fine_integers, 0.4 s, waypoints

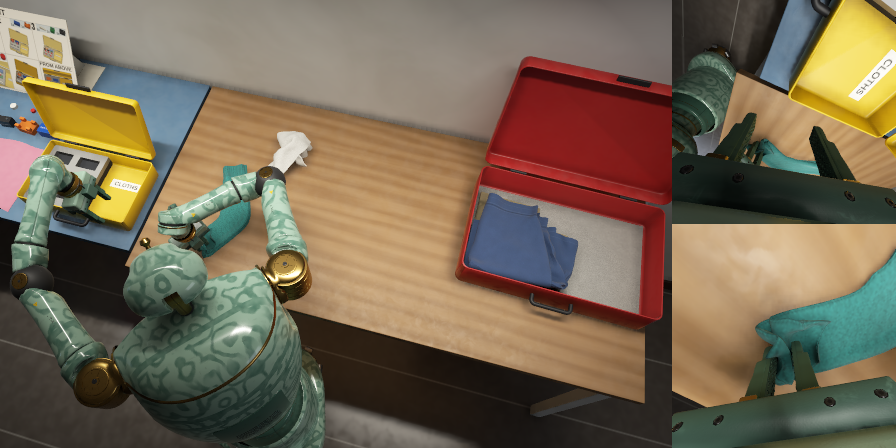R 455 -86 15, 3 -16 -99, 18 -97 16, 20. L 634 103 171, -15 -22 -96, 82 -57 1, 66. Base. Camera -325 -123 1457, 38 -22 -90, -54 -84 -2
45546,-8639,1516,29674,2711,285,1985,63431,10318,17068,26550,13820,-3527,6609,0,0,0

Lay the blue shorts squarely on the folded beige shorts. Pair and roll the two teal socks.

45663,-9320,1120,30009,2746,247,1008,63501,10255,17025,26559,13826,-3533,6609,-2,11,4
